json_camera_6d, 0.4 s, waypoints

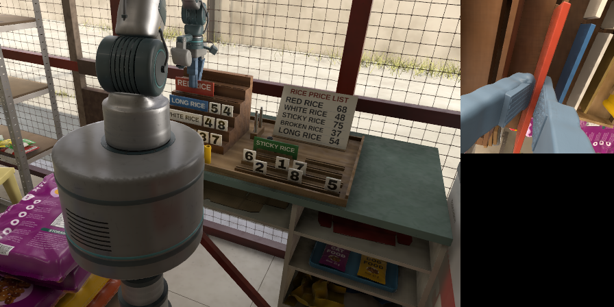R -136 -258 1377, -5 89 45, -39 39 -83, 5. Base. Camera 594, 5 -89 -45
{"arm": {"position": [-0.136, -0.258, 1.377], "rotation": [0.917, 0.219, -0.333, -0.395, 0.394, -0.830], "gripper": 0.005}, "base": [0.000, 0.000, 0.000]}

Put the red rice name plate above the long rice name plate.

{"arm": {"position": [-0.136, -0.257, 1.377], "rotation": [0.919, 0.213, -0.332, -0.392, 0.405, -0.826], "gripper": 0.000}, "base": [0.000, 0.000, 0.000]}
